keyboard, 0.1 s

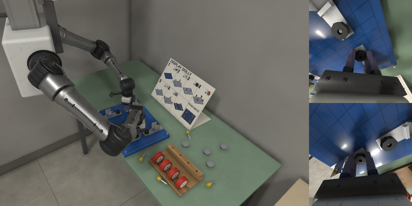R -47 1004 928, 0 100 0, 99 0 14, 27. L -116 1003 1169, 0 100 0, 17 0 99, 27. Base. Camera 1052, 4 63 77, 100 -6 0

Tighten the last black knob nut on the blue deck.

R> e12 x27 L> e12 x27
